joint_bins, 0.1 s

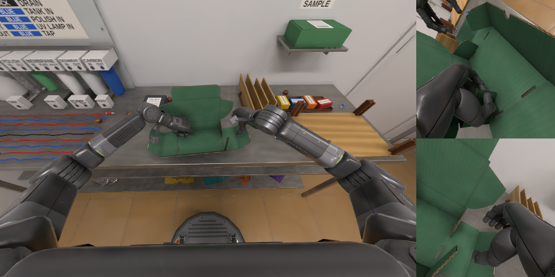R joints 47 43 -53 117 28 -72 57, 501 -134 106, 16 15 -98, 98 9 18, 62, tips 15 9 124, 21 85 125, 4 85 125, -13 86 121, -27 88 109. L joints 51 36 -56 89 77 -60 -56, 517 110 25, 27 0 -96, -5 100 -1, 0, tips 24 -40 104, 19 -56 107, 7 -46 61, -10 -43 56, -22 -42 51. Torso joints 292. Base. Head -1 51. Camera 84 0 574, 59 -1 -80, -2 -100 0

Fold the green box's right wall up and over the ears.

121 142 132 122 144 153 126 168 128 128 128 128 128 128 128 128 128 128 128 128 128 128 128 128 128 128 128 128 128 128 0 128 128 128 128 128 128 128 128 128 128 128 128 128 128 128 129 128 128 128 128 128
